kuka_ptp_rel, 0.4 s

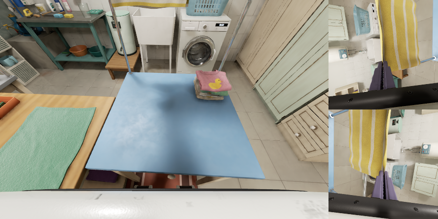R joints 135 10 -99 55 -94 70 -40, 677 -69 1314, 87 5 -50, 50 -7 86, 3. L joints 131 24 -90 60 -95 70 -52, 686 157 1315, 86 -13 -50, -50 -3 -86, 3. Torso joints 267. Base. Head 0 52. Camera 145 0 1228, 61 0 -79, 0 -100 0

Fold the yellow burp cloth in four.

R: PTP_REL {A1 2.72, A2 1.99, A3 0.44, A4 4.45, A5 -0.63, A6 1.01, A7 2.47}
R: GRIP(0.0)
L: PTP_REL {A1 2.31, A2 1.80, A3 0.47, A4 4.40, A5 -0.81, A6 1.03, A7 2.66}
L: GRIP(0.0)
